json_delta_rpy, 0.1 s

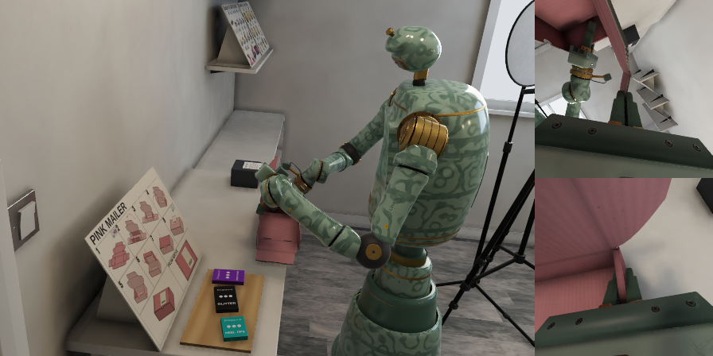R 475 -59 828, 68 4 -73, 10 -99 3, 9. L 465 119 1018, 22 -96 -17, 79 8 61, 2. Base. Camera 269 1468 1551, 14 -92 -37, -98 -18 7

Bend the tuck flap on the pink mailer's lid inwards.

{"right": {"grip": 0.04}, "left": {"position": {"x": -5.3, "y": 0.3, "z": -6.6}, "rotation": {"roll": 1.2, "pitch": -11.1, "yaw": -0.4}, "grip": 0.00}}
